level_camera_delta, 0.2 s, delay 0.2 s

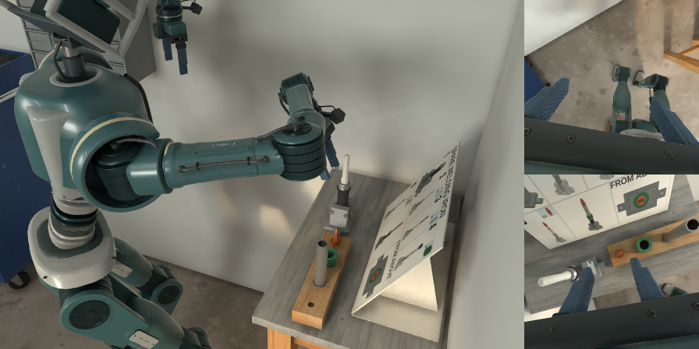R 151 641 954, 38 90 -19, -47 1 -88, 50. L -248 498 1278, 0 100 0, 48 0 -88, 110. Base. Camera 894, -1 57 82, 100 1 0

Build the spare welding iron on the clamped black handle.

R474523414503466509500 L500500500500500500500 B500500500
